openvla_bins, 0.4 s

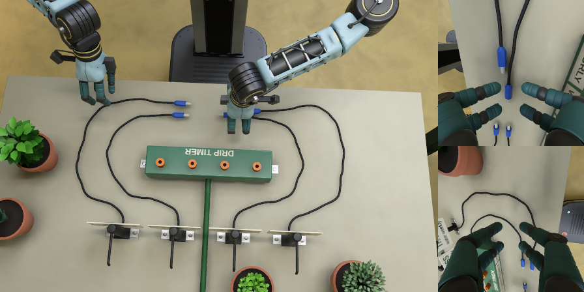R -289 -127 1016, -2 58 82, 11 -81 57, 26, tips 19 -21 131, 19 21 131, -19 21 131, -19 -20 131. L 46 -85 1090, -6 22 97, 1 97 -22, 26, tips 19 21 109, 19 -21 109, -19 -21 109, -19 21 109. Camera 1058, 0 -28 -96

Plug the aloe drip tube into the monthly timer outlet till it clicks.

126 128 128 126 125 123 59 128 128 128 128 128 128 128 128 128 128 128 128 128 127 131 130 132 129 58 128 128 128 128 128 128 128 128 128 128 128 128
